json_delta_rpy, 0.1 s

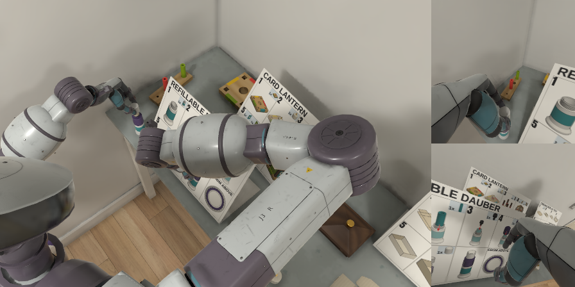R 481 -9 204, 0 0 -100, 72 -70 0, 31, tips 21 22 153, 22 94 154, 8 54 93. L 585 362 157, 24 -44 -86, -80 -60 8, 12, tips 23 -35 153, 23 -79 155, 9 -56 79. Base. Camera 74 -327 1191, 44 29 -85, 55 -83 0

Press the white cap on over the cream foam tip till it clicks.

{"left": {"position": {"x": 0.4, "y": -0.2, "z": -0.9}, "rotation": {"roll": 0.3, "pitch": -0.5, "yaw": 0.0}, "grip": 0.00, "index": {"index_x": 0.0, "index_y": 0.0, "index_z": 1.0}}}
